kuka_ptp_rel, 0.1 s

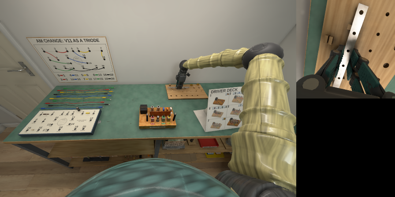R joints 112 42 35 74 -60 -59 -65, 868 -473 34, 0 0 -100, -99 16 0, 17. Torso joints 649. Base. Camera 130 -17 680, 69 -13 -71, -19 -98 0

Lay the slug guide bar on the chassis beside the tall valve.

PTP_REL {A1 0.19, A2 0.03, A3 -0.06, A4 0.19, A5 -0.02, A6 -0.03, A7 0.10}
GRIP(0.0)
